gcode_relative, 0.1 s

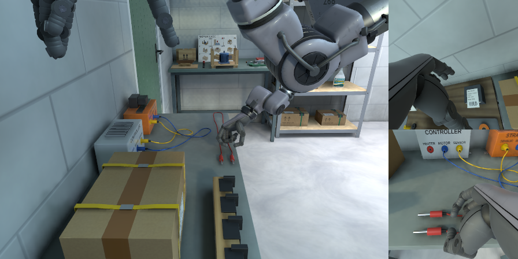R 188 -320 31, 29 49 -82, 74 -66 -13, 10, tips 16 29 108, 22 64 109, 5 44 74, -11 40 66, -27 38 59. L 603 156 474, 0 0 -100, -100 0 0, 96, tips 15 12 123, 26 -105 124, 5 -106 125, -16 -106 122, -40 -102 103. Base. Camera 640 465 498, -34 -85 -40, -93 38 -2

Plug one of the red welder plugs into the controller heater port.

T1 G91 G1 X0.8 Y2.4 Z-1.5 A0.0 B0.0 C0.0 S10.2
